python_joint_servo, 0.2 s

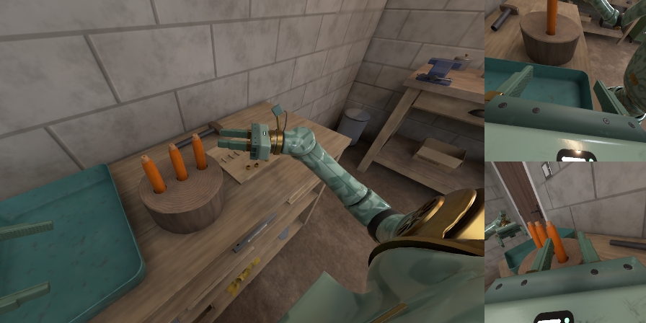R joints 14 40 7 119 -84 49 -62, 527 -234 190, 62 78 6, 79 -62 -6, 44. L joints 52 60 -38 111 144 -74 138, 470 164 148, 1 -91 -42, -100 1 -3, 110. Torso joints 225. Base. Head -36 43. Camera 184 -49 464, 59 -43 -68, -58 -81 0
right.servo_j([0.248, 0.701, 0.117, 2.072, -1.468, 0.851, -1.089])
right.gripper.move(0.044)
left.servo_j([0.911, 1.056, -0.667, 1.939, 2.518, -1.288, 2.417])
left.gripper.move(0.110)
torso.move(0.225)
base.move(0.000, 0.000, 0.000)
head.move(-0.623, 0.749)

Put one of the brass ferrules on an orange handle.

right.servo_j([0.279, 0.829, 0.100, 2.038, -1.549, 0.897, -0.942])
right.gripper.move(0.037)
left.servo_j([0.911, 1.055, -0.667, 1.938, 2.517, -1.289, 2.417])
